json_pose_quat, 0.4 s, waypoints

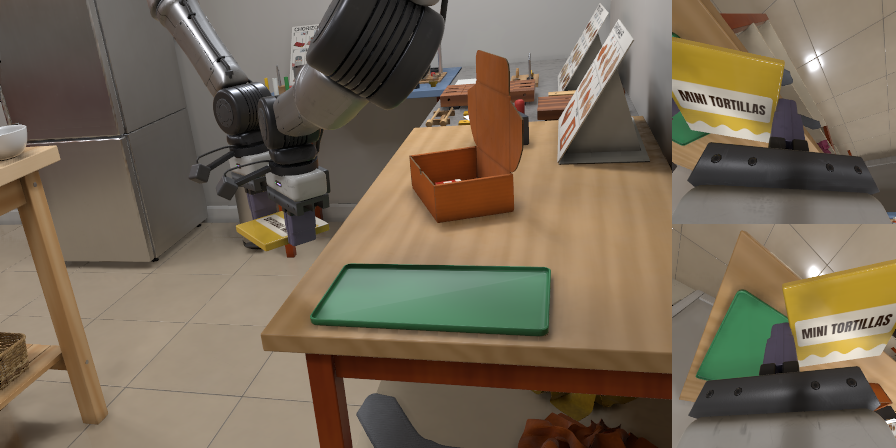R -188 85 115, -2 6 -100, -11 99 6, 0. L -203 213 116, 0 -7 -100, -10 99 -7, 0. Base. Camera -487 -794 469, 35 87 -35, 90 -41 -12
{"right": {"position": [-0.188, 0.085, 0.115], "rotation": [0.007, 0.053, -0.998, -0.029], "gripper": 0.000}, "left": {"position": [-0.203, 0.213, 0.116], "rotation": [0.001, -0.049, 0.998, -0.034], "gripper": 0.000}, "base": [0.000, 0.000, 0.000]}

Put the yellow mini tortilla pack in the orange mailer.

{"right": {"position": [-0.188, 0.088, 0.116], "rotation": [0.006, 0.052, -0.998, -0.034]}, "left": {"position": [-0.203, 0.210, 0.117], "rotation": [0.000, -0.050, 0.998, -0.038]}, "base": [0.009, 0.010, -0.015]}
